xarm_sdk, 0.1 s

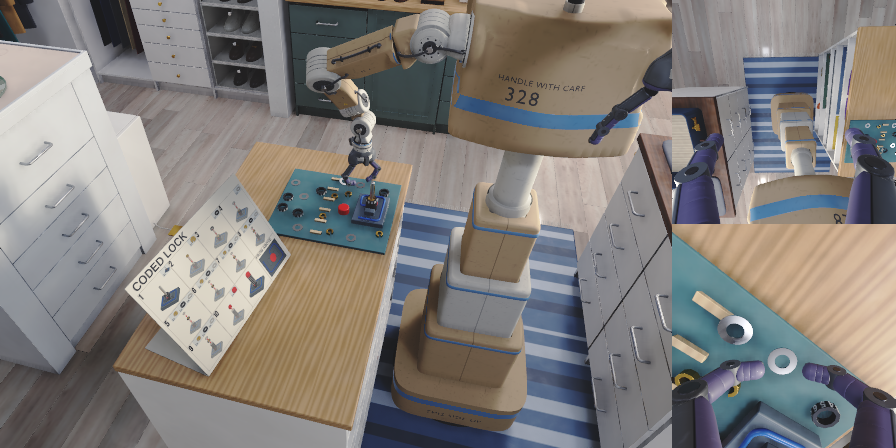R -113 -455 18, 0 0 -100, -56 83 0, 35, tips 0 -26 130, 0 25 130. L 396 82 616, 1 0 -100, 0 -100 0, 126, tips 0 75 146, 0 -74 147. Base. Camera 1119 -258 1062, -69 -16 -70, -22 98 -1
right.set_servo_cartesian([-113.1, -455.4, 18.3, 179.9, 0.1, -145.8])
right.set_gripper_position(236)
right.move_thumb(0.0, -26.5, 129.6)
right.move_index(0.0, 25.2, 130.2)
left.set_servo_cartesian([395.9, 82.3, 616.0, -180.0, -0.7, -0.1])
left.set_gripper_position(850)
left.move_thumb(0.0, 74.5, 146.0)
left.move_index(0.0, -74.1, 146.5)
base.move(0.0, 0.0, 0.0)

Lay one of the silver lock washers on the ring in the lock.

right.set_servo_cartesian([-113.4, -455.5, 9.2, 180.0, 0.0, -145.7])
right.set_gripper_position(234)
right.move_thumb(0.0, -27.5, 129.6)
right.move_index(0.0, 25.2, 131.2)
left.set_servo_cartesian([396.1, 82.5, 615.9, -180.0, -0.7, -0.1])
